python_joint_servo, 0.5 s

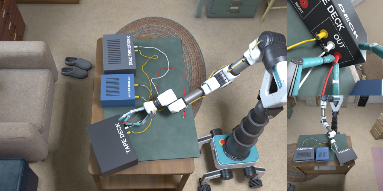R joints 20 8 -31 81 -4 -34 84, 772 -56 56, 85 25 -46, 46 -78 43, 45, tips 0 -8 198, 57 34 200, -9 7 199. Torso joints 434. Base. Camera 795 769 1785, -7 -50 -86, -99 10 2
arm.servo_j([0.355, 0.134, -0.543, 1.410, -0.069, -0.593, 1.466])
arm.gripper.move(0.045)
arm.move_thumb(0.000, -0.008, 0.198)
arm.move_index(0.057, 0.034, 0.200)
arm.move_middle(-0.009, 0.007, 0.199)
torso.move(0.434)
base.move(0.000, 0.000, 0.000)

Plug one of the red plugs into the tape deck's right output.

arm.servo_j([0.353, 0.133, -0.541, 1.402, -0.069, -0.589, 1.468])
arm.gripper.move(0.030)
arm.move_thumb(0.000, 0.005, 0.193)
arm.move_index(0.035, 0.025, 0.199)
arm.move_middle(0.007, -0.012, 0.190)
